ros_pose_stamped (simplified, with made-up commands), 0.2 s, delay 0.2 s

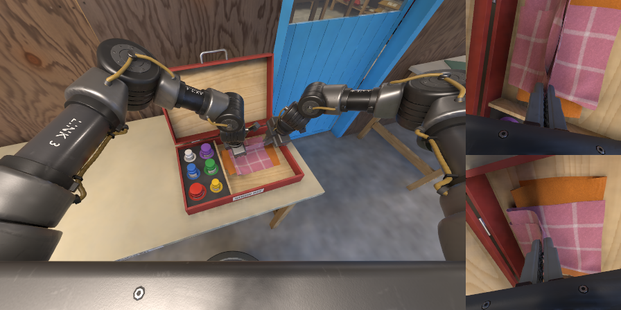R 613 -146 105, 25 30 -92, -90 -29 -34, 4. L 574 -21 105, 38 -10 -92, -90 -29 -34, 3. Base. Head 0 54. Camera 124 0 681, 59 0 -81, 0 -100 0
right_pose: {position: {x: 0.6127, y: -0.1460, z: 0.1053}, orientation: {x: -0.803, y: 0.562, z: -0.018, w: 0.199}}
right_gripper: {position: 0.0039}
left_pose: {position: {x: 0.5740, y: -0.0215, z: 0.1050}, orientation: {x: -0.781, y: 0.591, z: -0.185, w: 0.075}}
left_gripper: {position: 0.0028}
base: {forward: 0.0000, left: 0.0000, turn_left: 0.000}
head: {pan: -0.001, tilt: 0.943}

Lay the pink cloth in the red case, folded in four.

right_pose: {position: {x: 0.5625, y: -0.1602, z: 0.0643}, orientation: {x: -0.798, y: 0.554, z: -0.044, w: 0.231}}
right_gripper: {position: 0.0063}
left_pose: {position: {x: 0.5251, y: -0.0341, z: 0.0642}, orientation: {x: -0.771, y: 0.593, z: -0.207, w: 0.111}}
left_gripper: {position: 0.0017}
